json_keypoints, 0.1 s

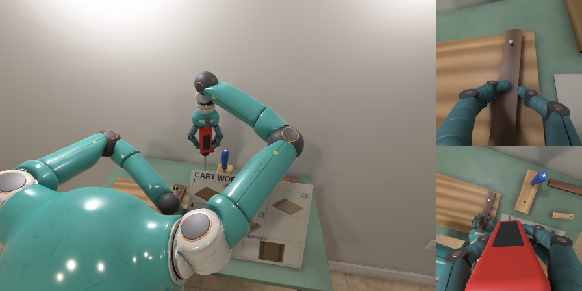R 465 -123 329, 3 1 -100, 41 -91 0, 35, tips 0 -26 145, 12 26 146, -12 26 146. L 385 -10 41, 56 22 -80, 8 -97 -21, 21, tips 0 21 145, 12 -6 142, -12 -26 147. Base. Camera -265 -321 886, 79 16 -60, 23 -97 3
{"right": {"points": [461.0, -124.7, 449.3, 453.5, -97.7, 329.4, 476.1, -148.1, 329.3], "thumb": [0.0, -26.0, 145.0], "index": [11.5, 26.3, 145.9], "middle": [-11.5, 26.4, 146.0]}, "left": {"points": [318.1, -35.6, 136.7, 386.8, -29.4, 36.3, 383.6, 10.1, 44.8], "thumb": [0.0, 21.3, 145.1], "index": [11.5, -6.5, 142.1], "middle": [-11.5, -26.3, 147.4]}, "base": [0.0, 0.0, 0.000]}

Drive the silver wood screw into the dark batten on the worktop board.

{"right": {"points": [461.2, -125.0, 450.4, 456.8, -104.8, 330.5, 473.3, -141.6, 330.5], "thumb": [0.0, 7.7, 129.3], "index": [11.5, -2.2, 135.7], "middle": [-11.5, -1.9, 135.7]}, "left": {"points": [318.3, -36.1, 134.4, 385.9, -23.2, 35.2, 383.9, 2.3, 40.6], "thumb": [0.0, 10.0, 141.8], "index": [11.5, -4.6, 141.9], "middle": [-11.5, -7.3, 141.7]}, "base": [-0.1, -0.1, 0.000]}
